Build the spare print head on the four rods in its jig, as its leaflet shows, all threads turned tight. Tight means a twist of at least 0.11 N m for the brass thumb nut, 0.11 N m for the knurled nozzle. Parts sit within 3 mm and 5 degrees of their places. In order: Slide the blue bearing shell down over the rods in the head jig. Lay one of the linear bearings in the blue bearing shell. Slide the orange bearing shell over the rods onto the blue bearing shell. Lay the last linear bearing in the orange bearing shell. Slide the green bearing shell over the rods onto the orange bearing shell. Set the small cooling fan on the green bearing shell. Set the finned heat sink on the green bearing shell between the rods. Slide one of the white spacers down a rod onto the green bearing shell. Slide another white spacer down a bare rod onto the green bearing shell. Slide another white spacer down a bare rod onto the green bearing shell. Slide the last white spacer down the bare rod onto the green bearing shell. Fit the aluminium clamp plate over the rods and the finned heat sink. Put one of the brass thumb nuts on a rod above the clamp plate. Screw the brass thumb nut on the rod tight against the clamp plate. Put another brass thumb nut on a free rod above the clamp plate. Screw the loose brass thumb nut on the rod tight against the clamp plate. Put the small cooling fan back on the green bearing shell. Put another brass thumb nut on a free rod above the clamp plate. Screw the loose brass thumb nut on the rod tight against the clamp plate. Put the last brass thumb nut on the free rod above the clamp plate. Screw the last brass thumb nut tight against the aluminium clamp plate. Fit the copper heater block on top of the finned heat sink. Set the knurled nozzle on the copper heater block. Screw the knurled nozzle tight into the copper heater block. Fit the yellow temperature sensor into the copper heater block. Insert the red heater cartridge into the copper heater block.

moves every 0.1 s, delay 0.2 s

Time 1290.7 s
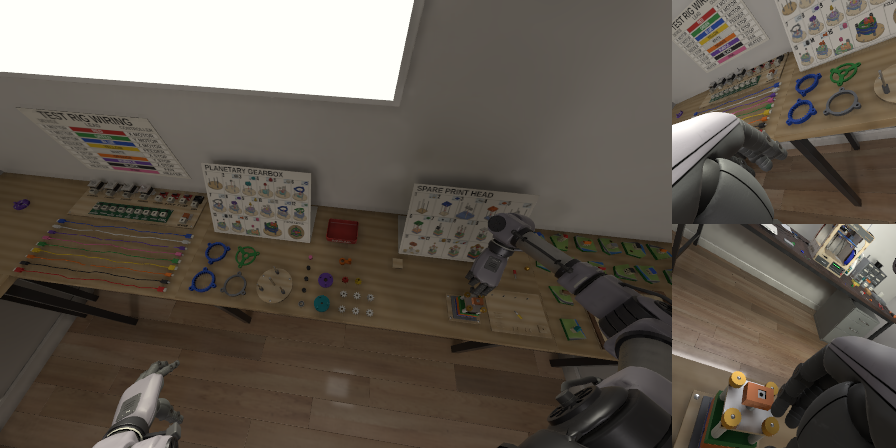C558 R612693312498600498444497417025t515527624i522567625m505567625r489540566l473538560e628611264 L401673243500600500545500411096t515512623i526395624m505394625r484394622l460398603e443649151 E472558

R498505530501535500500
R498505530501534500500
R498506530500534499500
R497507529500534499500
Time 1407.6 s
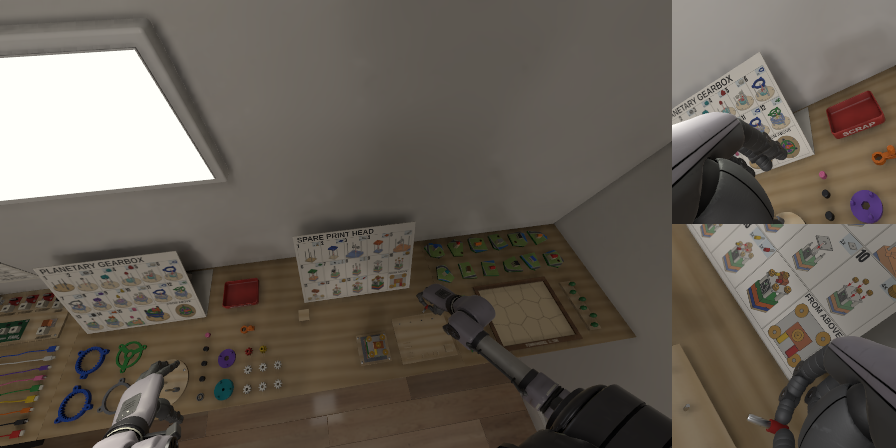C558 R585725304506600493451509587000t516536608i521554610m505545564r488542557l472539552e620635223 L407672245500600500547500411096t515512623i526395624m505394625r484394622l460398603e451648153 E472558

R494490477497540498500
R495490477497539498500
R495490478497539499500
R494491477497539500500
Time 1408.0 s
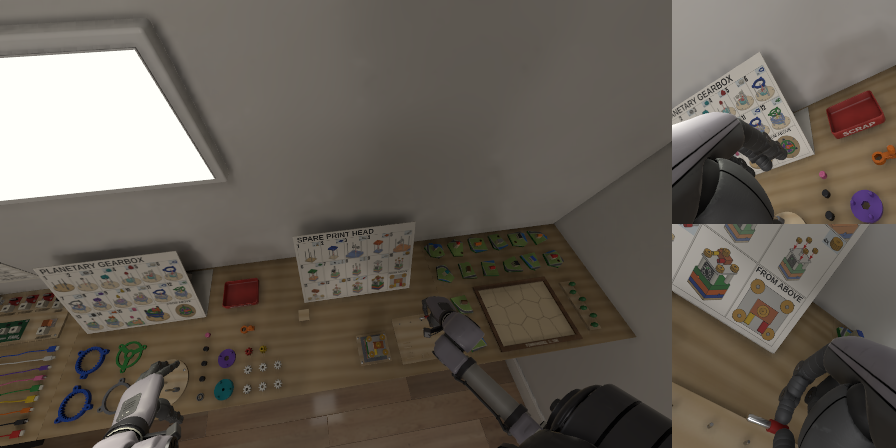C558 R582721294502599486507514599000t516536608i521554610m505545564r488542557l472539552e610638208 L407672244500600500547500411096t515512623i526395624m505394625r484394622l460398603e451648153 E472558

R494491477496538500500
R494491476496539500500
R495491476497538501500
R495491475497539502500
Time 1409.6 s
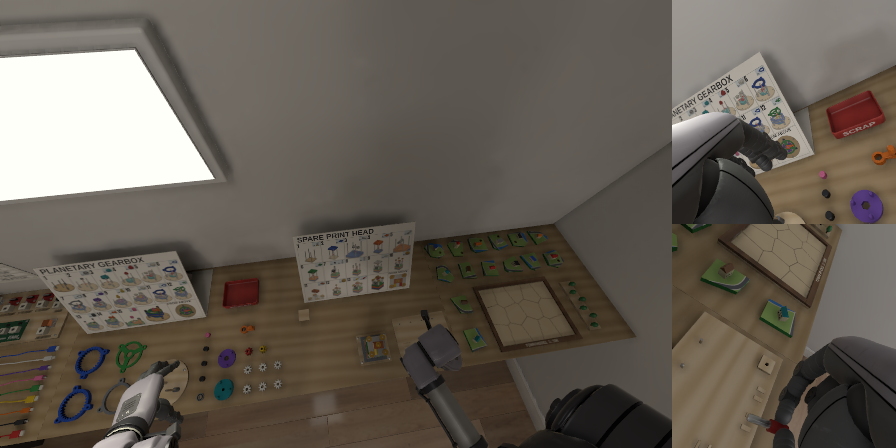C558 R575710268474596494597526499000t516536608i521554610m505545564r488542557l472539552e583642192 L407672245500600500547500411096t515512623i526395624m505394625r484394622l460398603e451648153 E472558

hold
R500500500
hold
B501501500
B503509500
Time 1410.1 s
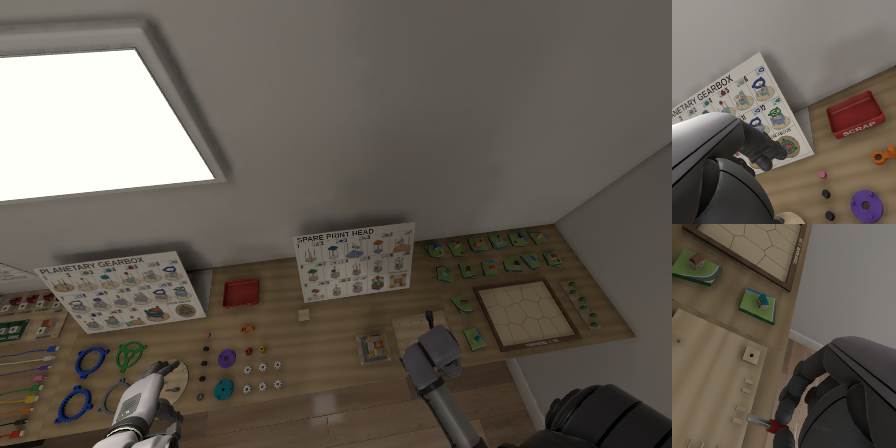C558 R574709265473596497595526484000t516536608i521554610m505545564r488542557l472539552e582642192 L407672245500600500547500411096t515512623i526395624m505394625r484394622l460398603e451648153 E472558

B508522500
B513537500
B517547500
B518551500
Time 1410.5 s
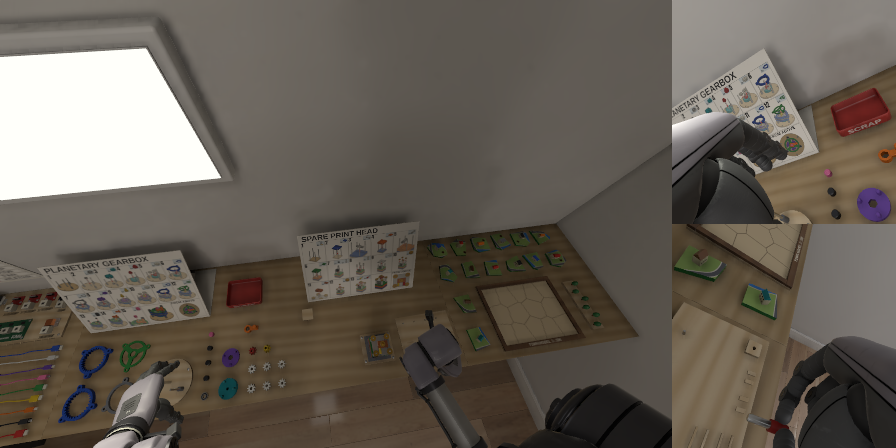C558 R573709259473596497595526485000t516536608i521554610m505545564r488542557l472539552e583643186 L406673237500600500547500412096t515512623i526395624m505394625r484394622l460398603e452649146 E472558

B518550500
B515543501
B511530501
B505514500
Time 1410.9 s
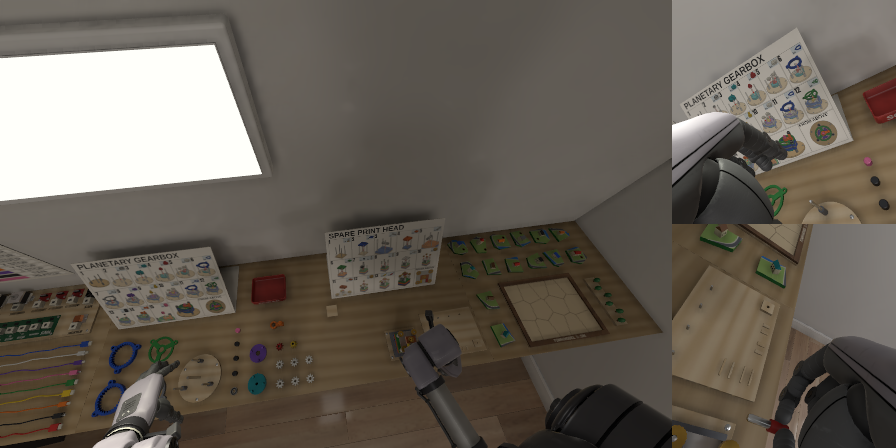C559 R571708264473596497595527486000t516536608i521554610m505545564r488542557l472539552e583642192 L404672241500600500548500412096t515512623i526395624m505394625r484394622l460398603e452648150 E472558

hold
hold
hold
Rt501503499i500495496
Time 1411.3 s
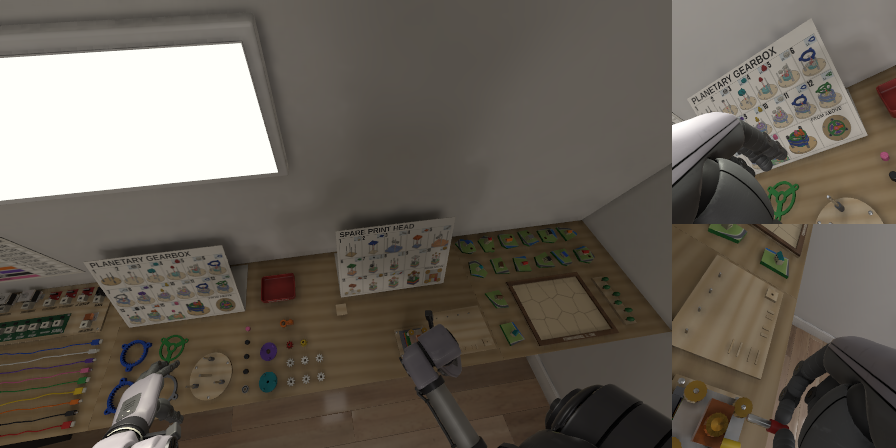C558 R569709259473596497595526484000t516536608i521554610m505545564r488542557l472539552e578643186 L402673238500600500547500412096t515512623i526395624m505394625r484394622l460398603e446649146 E472558

hold
hold
R499510500
R498518500
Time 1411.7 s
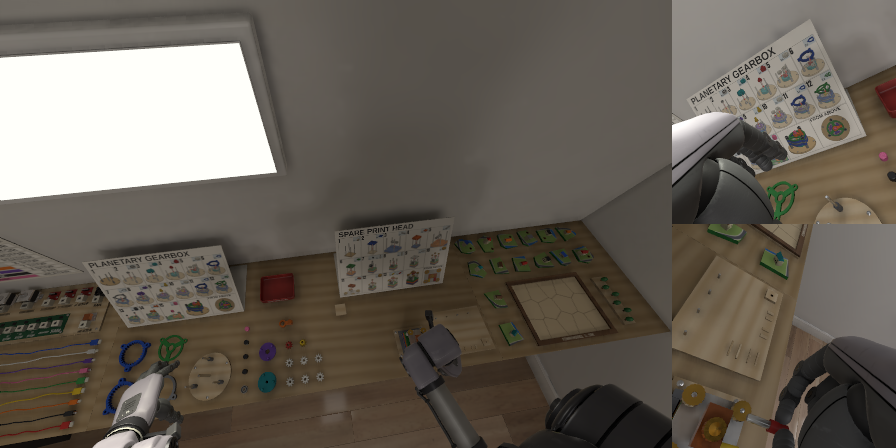C558 R569709259473596497595526484000t516536608i521554609m505545564r488542557l472539552e578643186 L402673238500600500547500412096t515512623i526395624m505394625r484394622l460398603e447649146 E472558

R499514500
hold
hold
hold
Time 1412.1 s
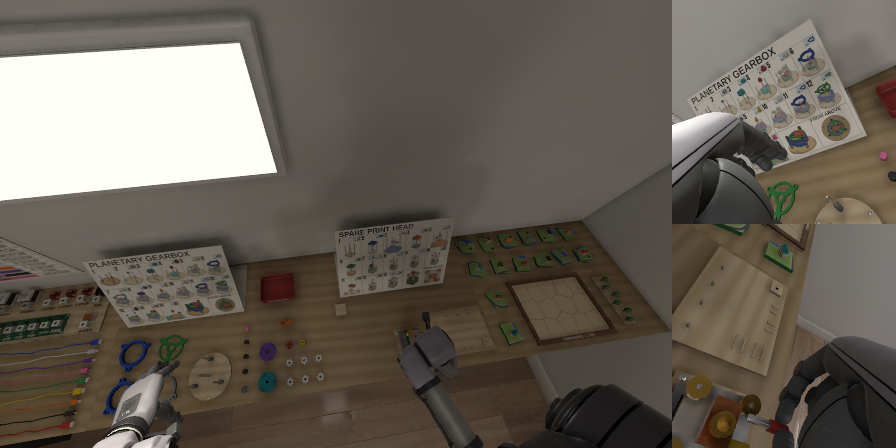C558 R569715259473596497595526484000t516536608i521554609m505545564r488542557l472539552e577644187 L402673238500600500547500412096t515512623i526395624m505394625r484394622l460398603e447649146 E472558

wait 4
R501500500
hold
hold
hold
R499500502503499501500
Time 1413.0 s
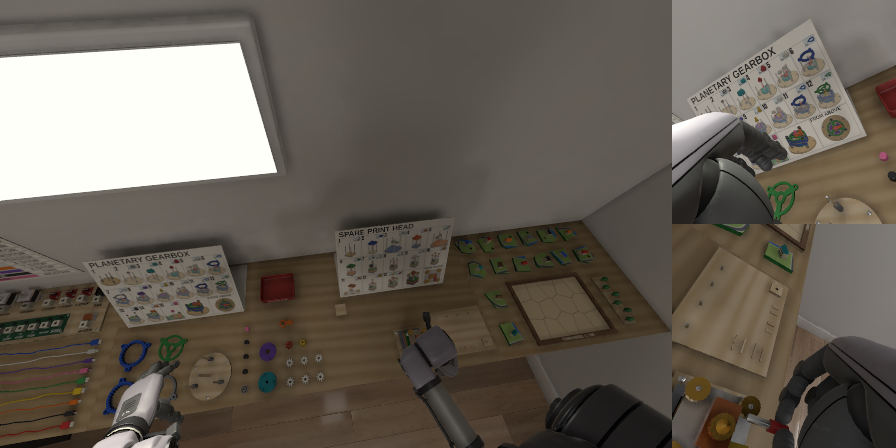C558 R569715259473596497595526484000t516536608i521554609m505545564r488542557l472539552e578643187 L402673238500600500547500412096t515512623i526395624m505394625r484394622l460398603e447649146 E472558

R499501503505498501500
R499501503504499501500
R499501503502500500500
R500501503
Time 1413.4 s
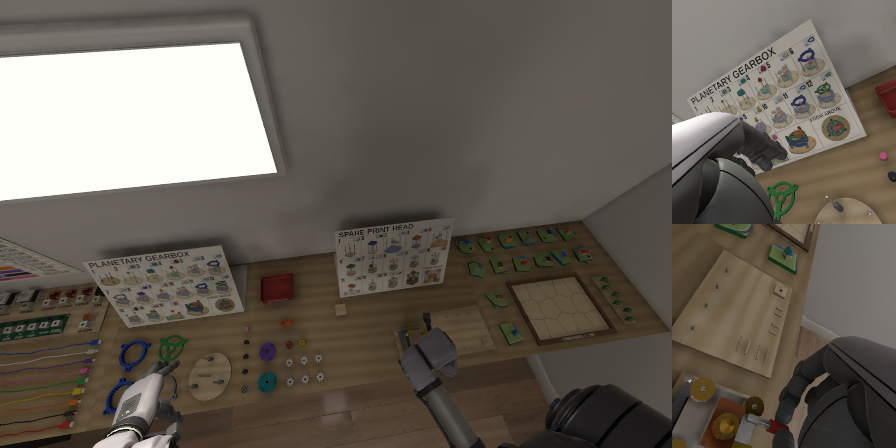C558 R569715260472596500595528487000t516536608i521554609m505545564r488542557l472539552e578643186 L402673238500600500547500412096t515512623i526395624m505394625r484394622l460398603e447649146 E472558

hold
R500501502
R500501502
R500501502
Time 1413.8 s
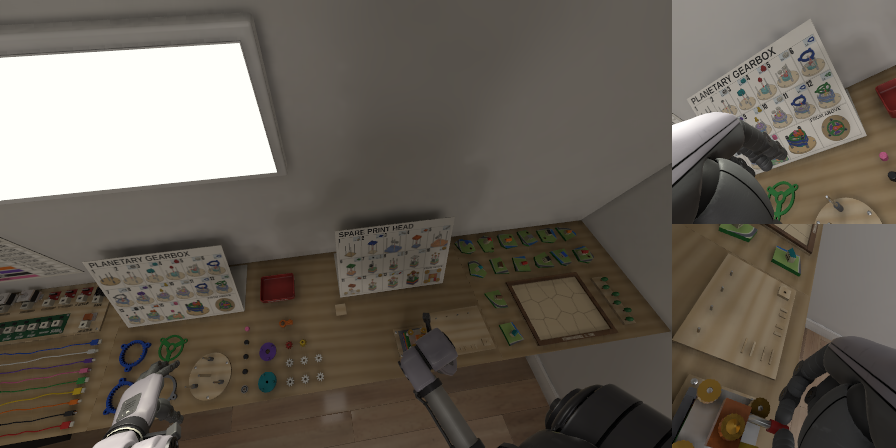C558 R569715261472596502595528487000t516536608i521554609m505545564r488542557l472539552e578643186 L402673238500600500547500412096t515512623i526395624m505394625r484394622l460398603e447649146 E472558

R500501502
R500500503
hold
R500499501
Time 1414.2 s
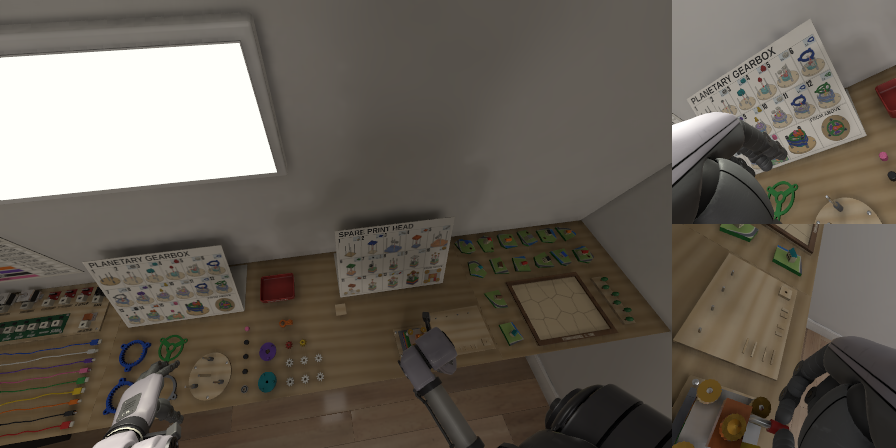C558 R569716262472596502595528487000t516536608i521554609m505545564r488542557l472539552e578643186 L402673238500600500547500412096t515512623i526395624m505394625r484394622l460398603e447649146 E472558

hold
hold
hold
R500500502
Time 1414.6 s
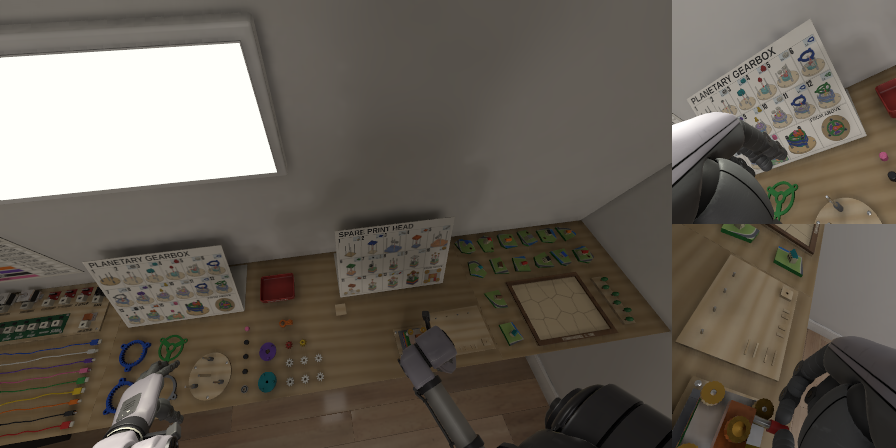C558 R569715262472596502595528487000t516536608i521554609m505545564r488542557l472539552e578643187 L402673238500600500547500412096t515512623i526395624m505394625r484394622l460398603e447649146 E472558

R499500503
R499500504
R500500504
R500500504
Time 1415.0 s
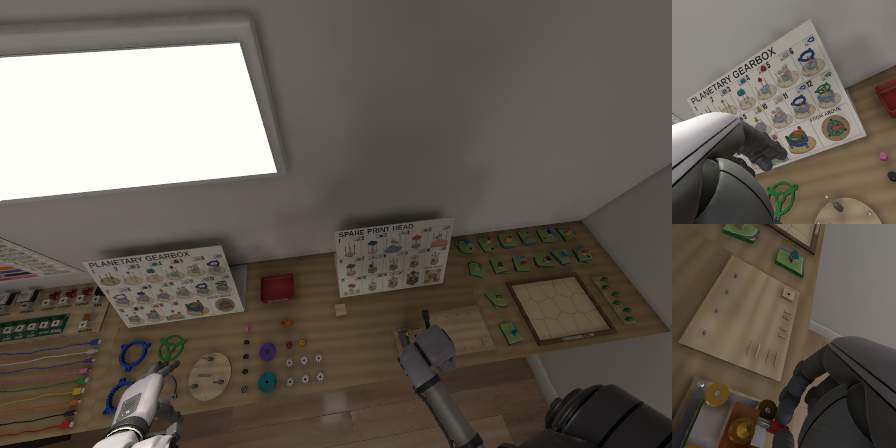C558 R569715263472596502595528487000t516536608i521554609m505545564r488542557l472539552e578644188 L402673238500600500547500412096t515512623i526395624m505394625r484394622l460398603e447649146 E472558

R500500504
R499500504
R499500504
hold
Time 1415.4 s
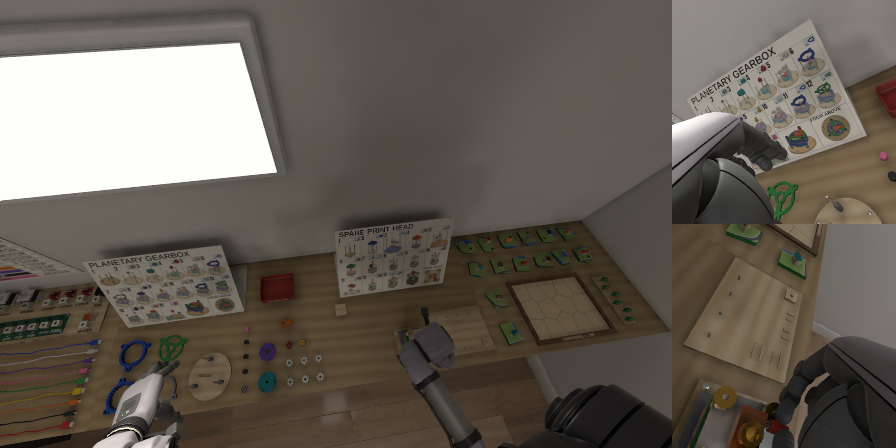C558 R569715265472596502595528487000t516536608i521554609m505545564r488542557l472539552e578645189 L402673238500600500547500412096t515512623i526395624m505394625r484394622l460398603e447649146 E472558

hold
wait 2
R501500500500498500500
R501500500500496500500
R501500501500495500500
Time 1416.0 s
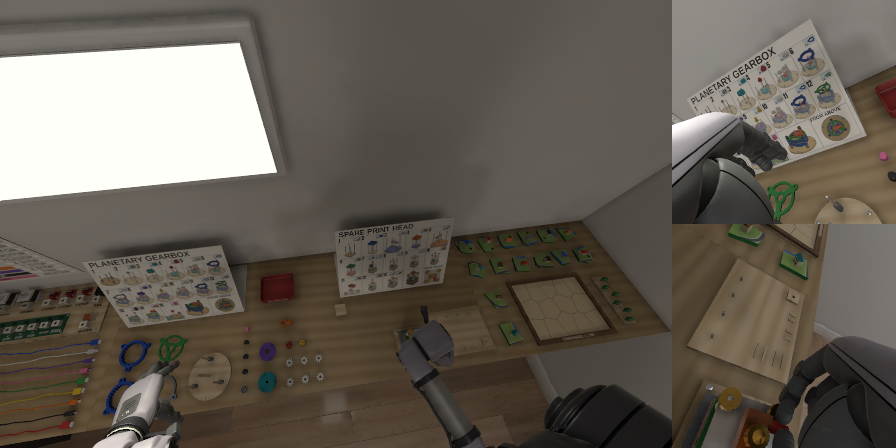C558 R568715266472596502595528487000t516536608i521554609m505545564r488542557l472539552e578645190 L402673238500600500547500412096t515512623i526395624m505394625r484394622l460398603e447649146 E472558

R501500501500495500500
R501500501500495500500
R501500501500495500500
hold
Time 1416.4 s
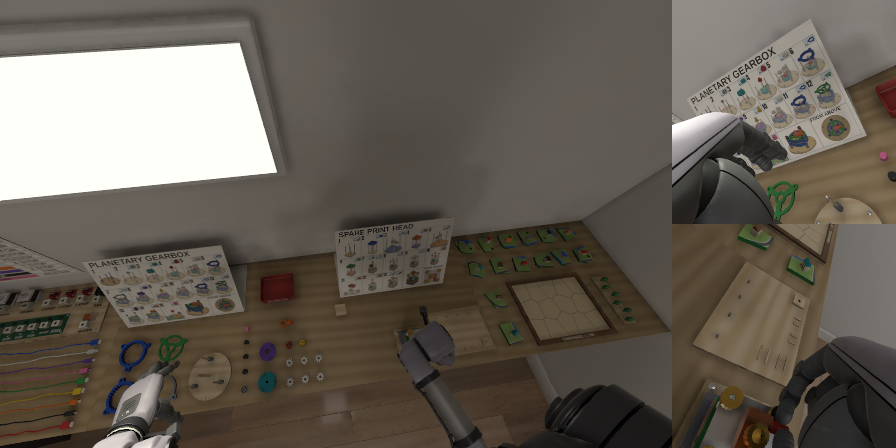C558 R569715266472596500596528494000t516536608i521554609m505545564r488542557l472539552e579645190 L402673238500600500547500412096t515512623i526395624m505394625r484394622l460398603e447649146 E472558

hold
R500500500500502500500
R499500500500504500500
R499500500500504500500
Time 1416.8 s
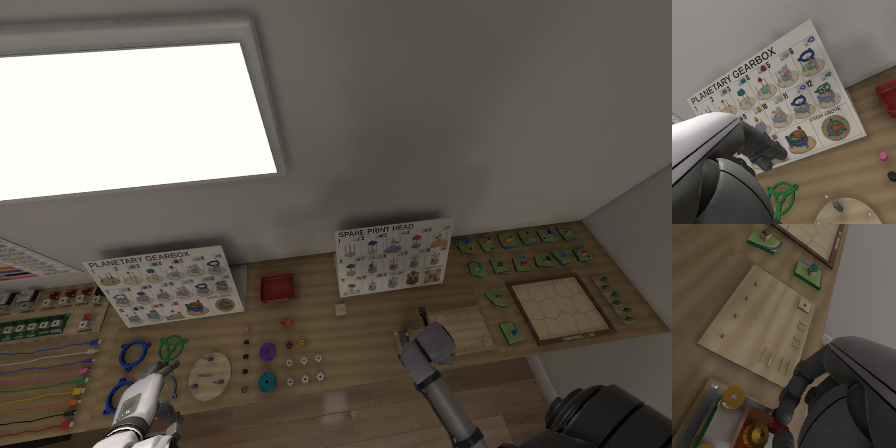C558 R569715266472596499596528498000t516536608i521554609m505545564r488542557l472539552e579645190 L402673238500600500547500412096t515512623i526395624m505394625r484394622l460398603e447649146 E472558

R499500499500504500500
hold
hold
hold
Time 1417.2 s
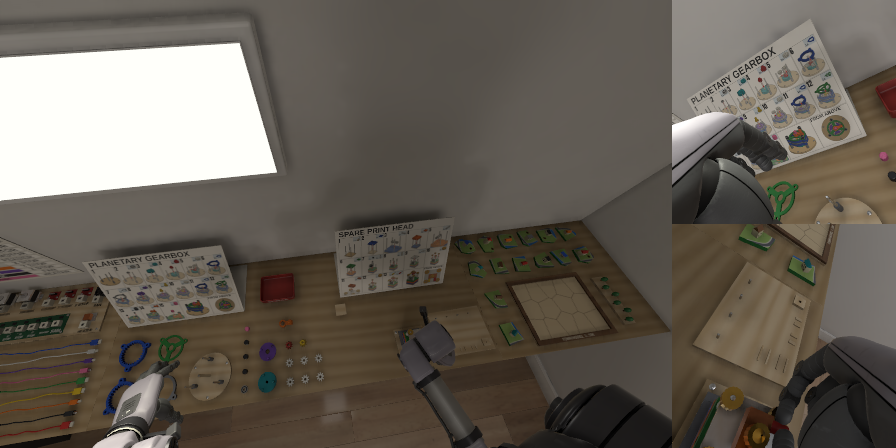C558 R569715266472596500596528492000t516536608i521554609m505545564r488542557l472539552e579645190 L402673238500600500547500412096t515512623i526395624m505394625r484394622l460398603e447649146 E472558

Rt500502499i500498499
Rt501500500i500499500
Rt500499500i500501500
Rt500499500
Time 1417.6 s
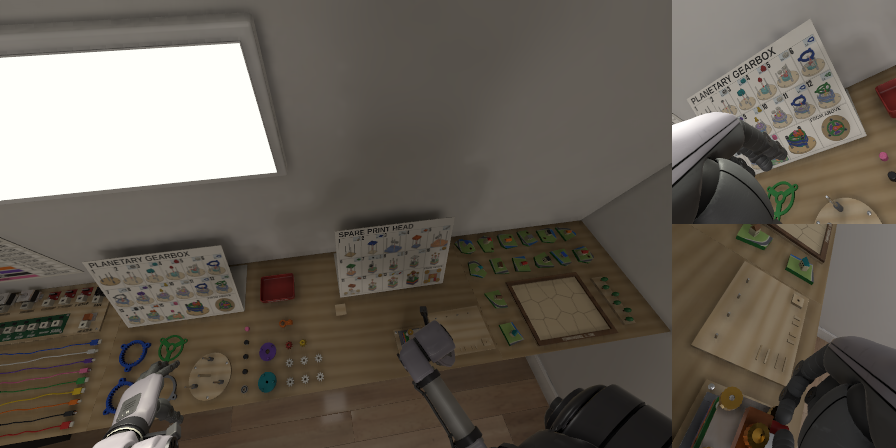C558 R569715266472596501596528492000t516536608i521554609m505545564r488542557l472539552e579645190 L402673238500600500547500412096t515512623i526395624m505394625r484394622l460398603e447649146 E472558

Rt500499500i500502500
Rt500498500i500502500
Rt500497500i500503500
Rt500498500i501504500m500499505r500499504l500499504
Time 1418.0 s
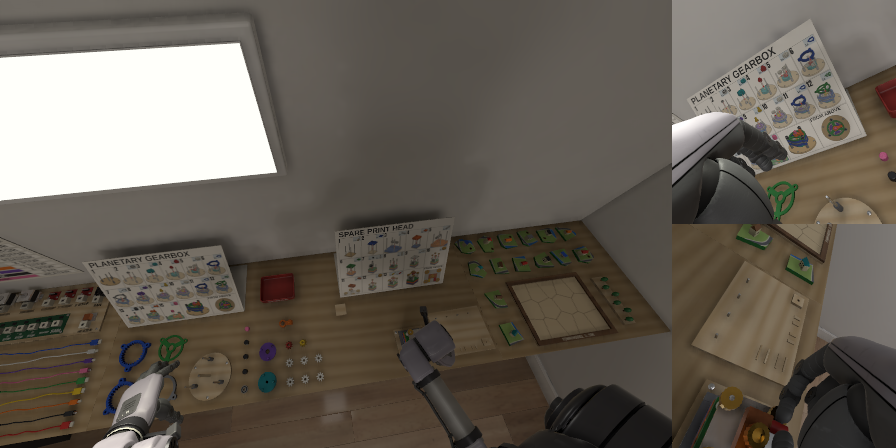C558 R569715266472596501596528492001t516535609i522556610m505545564r488542557l472539552e579645190 L402673238500600500547500412096t515512623i526395624m505394625r484394622l460398603e447649146 E472558

Rm500500506r500498506l500499505
Rm500500506r500498506l500499505
Rm500500505r500499504l500499504
hold
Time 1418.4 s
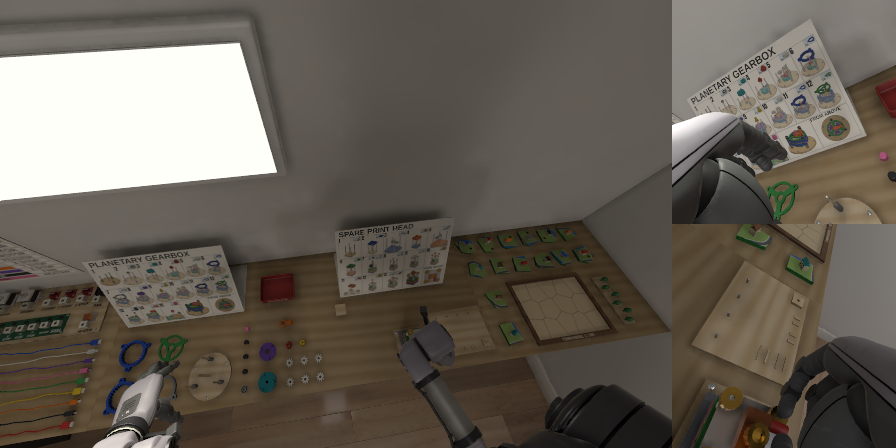C558 R569715266472596501596528492005t516532609i522560609m505544569r489540562l473538556e579645190 L402673238500600500547500412096t515512623i526395624m505394625r484394622l460398603e447649146 E472558

Rt500501500r500500502
Rm500500501
hold
R500499500
R500497500
R500494499
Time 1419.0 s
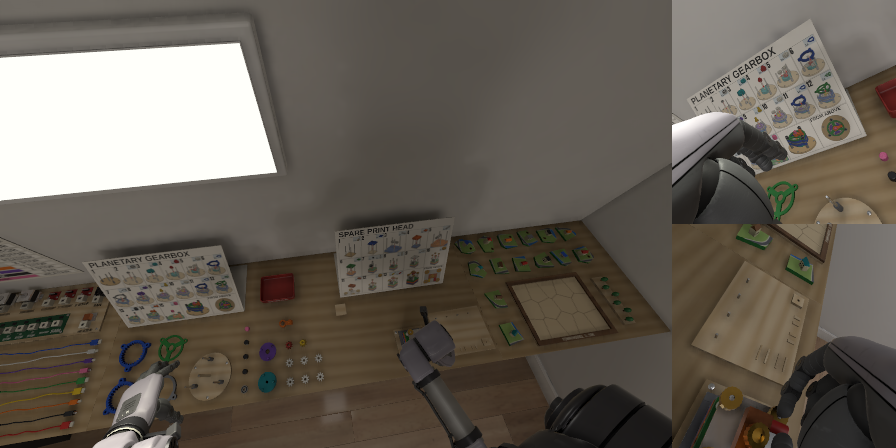C558 R569715266472596501596528492004t516533609i522560610m505544574r489540566l473537559e579645190 L402673238500600500547500412096t515512623i526395624m505394625r484394622l460398603e447649146 E472558

R499490497
R499489494
R499490492
R500492491
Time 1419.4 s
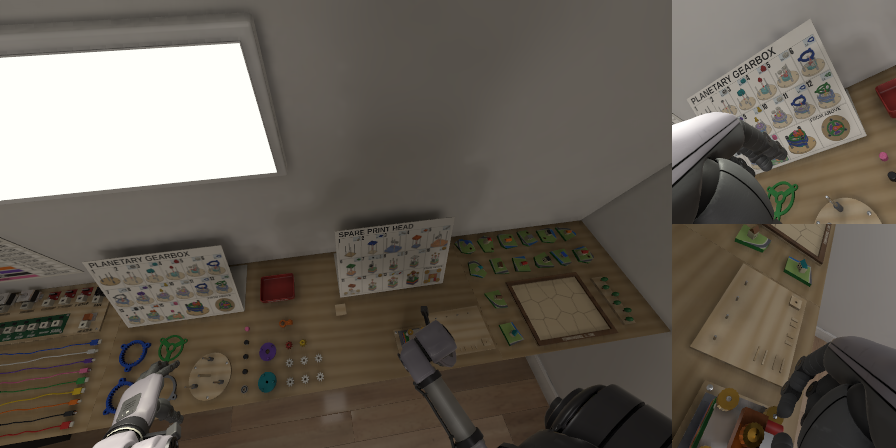C558 R569713265472596501596528492004t516533609i522560610m505544574r489540566l473537559e579644189 L402673238500600500547500412096t515512623i526395624m505394625r484394622l460398603e447649146 E472558

R500494492
R499497494
hold
hold
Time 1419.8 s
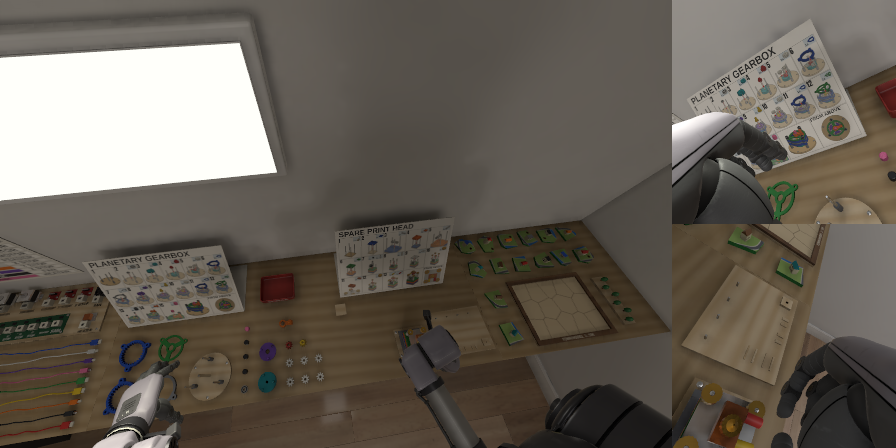C558 R568709262472596501596528492004t516533609i522560610m505544574r489540566l473537559e577642185 L402673238500600500547500412096t515512623i526395624m505394625r484394622l460398603e447649146 E472558

hold
R500496500t499496500i500504500
R500492500t500493500i501507500
R500490500t500490501i501509500
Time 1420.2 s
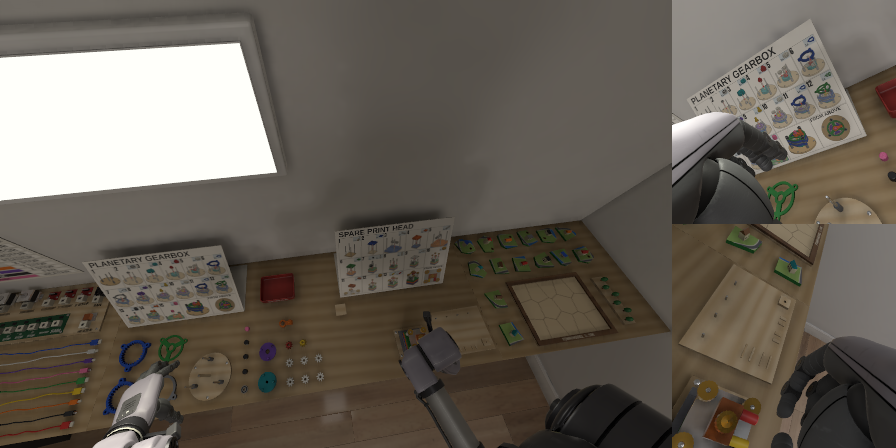C558 R568709261472596501596528492004t516533609i522560610m505544574r489540566l473537559e576642184 L402673238500600500547500412096t515512623i526395624m505394625r484394622l460398603e447649146 E472558

R500489500t500490500i501510500
R500488500t500489500i501511500
R500488500t500489504i501511505
R500488500t500489509i501511510
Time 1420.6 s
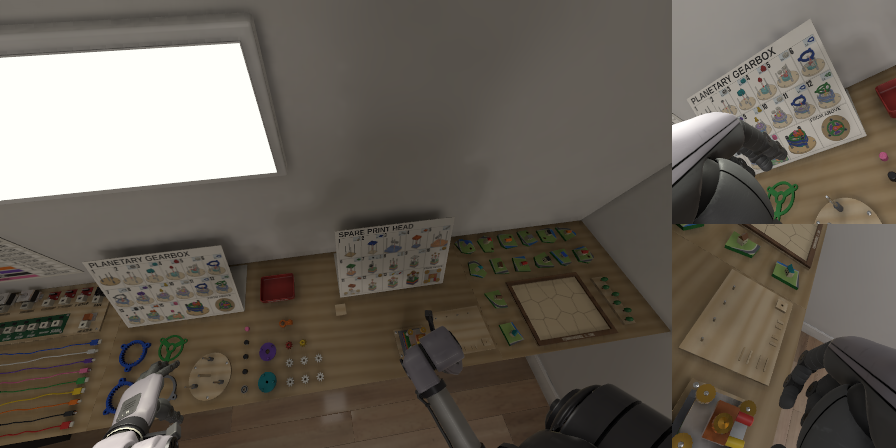C558 R568705261472596501596528492019t516523609i523570610m505544574r489540566l473537559e576642183 L402673238500600500547500412096t515512623i526395624m505394625r484394622l460398603e447649146 E472558

R500488500t500489513i501510513
R500488500t500491511i501508510
R500489500t500490506i501508505
R500489500t500491502i501509502
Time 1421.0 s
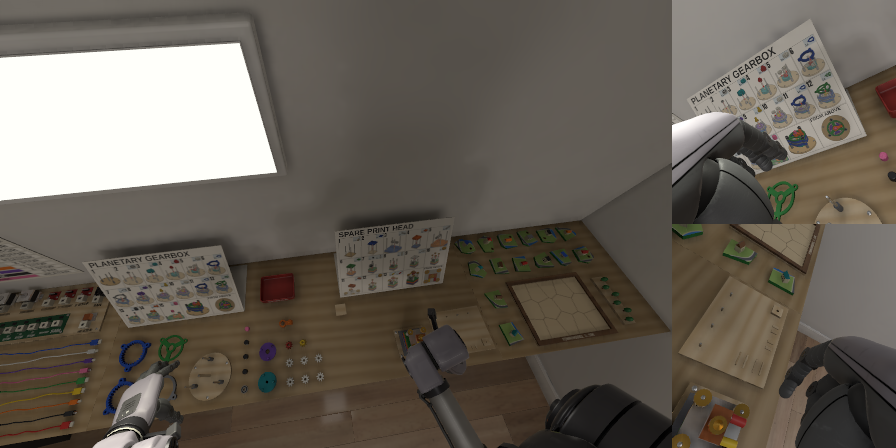C558 R568700261472596501596528492042t515508618i524586621m505544574r489540566l473537559e576641183 L402673238500600500547500412096t515512623i526395624m505394625r484394622l460398603e447649146 E472558

R500491500t500489500i501510500
R500493500t500489499i501510499
R500495501
hold
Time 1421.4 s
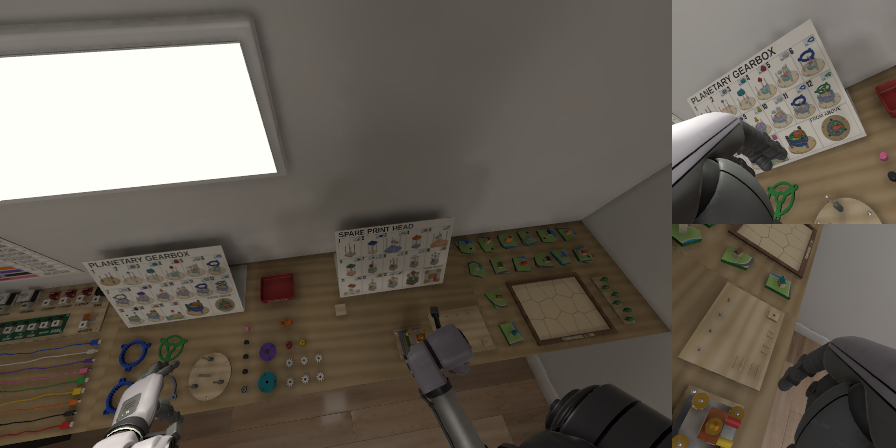C558 R568695261472596501596528492061t515495625i525599626m505544574r489540566l473537559e575641183 L402673238500600500547500412096t515512623i526395624m505394625r484394622l460398603e447649146 E472558

R500499500
hold
hold
hold
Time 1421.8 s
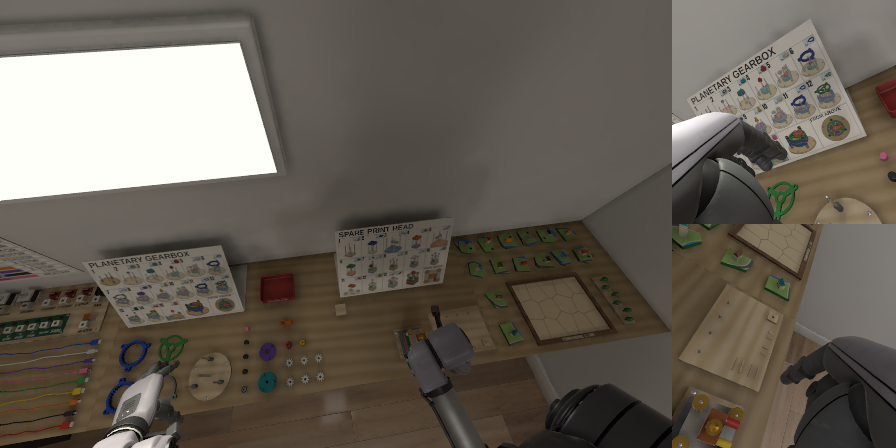C558 R568694261472596501596528492071t515488623i526605625m505544574r489540566l473537559e575642183 L402673238500600500547500412096t515512623i526395624m505394625r484394622l460398603e447649146 E472558

hold
hold
hold
hold
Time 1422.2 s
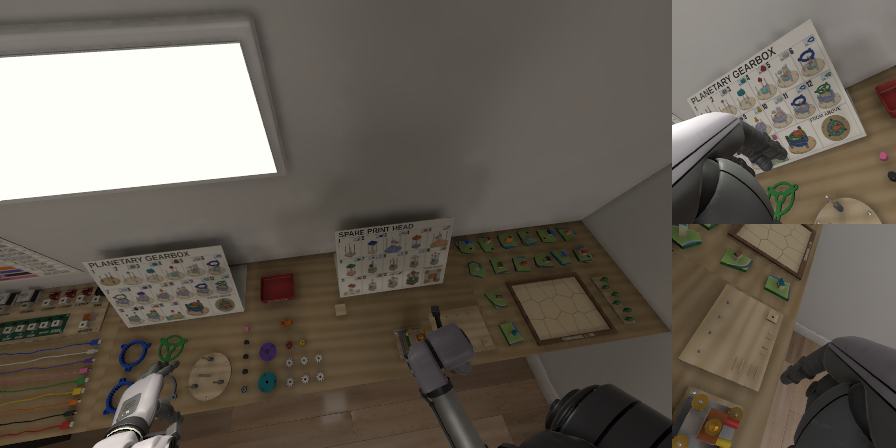C558 R568694261472596501596528492071t515488623i526605625m505544574r489540566l473537559e575642183 L402673238500600500547500412096t515512623i526395624m505394625r484394622l460398603e447649146 E472558

hold
hold
hold
hold
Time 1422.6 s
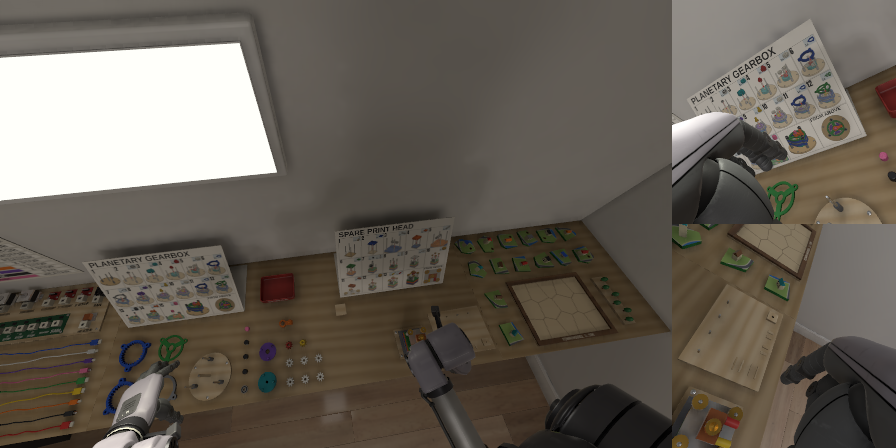C558 R568694261472596501596528492071t515488623i526605625m505544574r489540566l473537559e575642183 L402673238500600500547500412096t515512623i526395624m505394625r484394622l460398603e447649146 E472558

done
